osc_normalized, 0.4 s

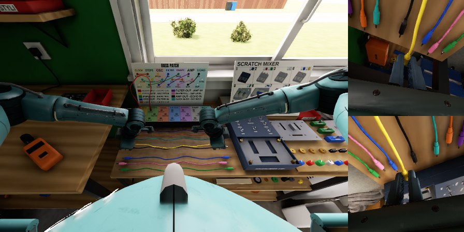R 397 -221 74, 3 -49 -87, 99 -12 9, 10. L 393 231 76, 3 49 -87, -99 -12 -10, 9. Base. Head 0 46. Camera 110 0 560, 70 0 -72, 0 -100 0

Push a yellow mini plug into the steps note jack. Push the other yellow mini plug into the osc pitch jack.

[0.050, 0.040, 0.105, 0.310, -0.234, -0.239, 0.99, 0.055, -0.038, 0.105, -0.311, -0.249, 0.241, 0.99, 0.000, 0.000, 0.000, 0.000, 0.000]
